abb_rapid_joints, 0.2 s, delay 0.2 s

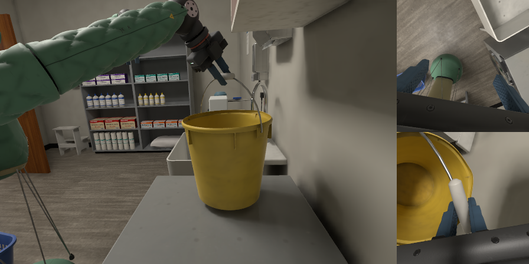R joints 67 92 -44 96 85 -72 -78, 693 -806 1260, 64 -8 -77, 76 -10 64, 19. L joints 121 16 -92 89 120 -97 74, 699 -120 1360, 0 0 -100, 0 -100 0, 110. Torso joints 668. Camera 216 -1269 1277, 59 76 -26, 78 -63 -6
T_ROB_R: MoveAbsJ [66.6,92.2,-44.4,96.1,84.9,-72.5,-78.1], vmax, fine, tool0;
T_ROB_R: g_MoveTo 19.2;
T_ROB_L: MoveAbsJ [121.3,15.8,-91.6,88.7,119.8,-97.1,74.3], vmax, fine, tool0;
T_ROB_L: g_MoveTo 110.0;
Set_torso [667.6];

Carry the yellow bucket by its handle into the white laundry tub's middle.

T_ROB_R: MoveAbsJ [68.1,88.7,-42.2,97.3,81.6,-77.1,-74.4], vmax, fine, tool0;
T_ROB_R: g_MoveTo 0.2;
